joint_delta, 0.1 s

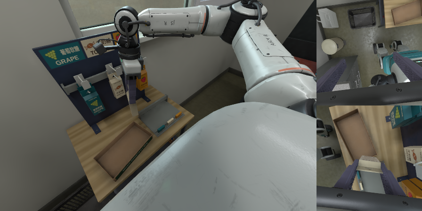R joints 109 51 -103 101 -76 82 -19, 477 -227 285, 6 13 -99, 92 -38 1, 56. L joints 8 147 35 90 -24 115 -148, 257 270 626, 0 0 -100, 0 -100 0, 128. Torso joints 390. Base. Head -44 47. Camera 128 -55 620, 50 -47 -73, -69 -72 0

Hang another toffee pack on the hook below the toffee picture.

R513504489521471492761498 B500500500
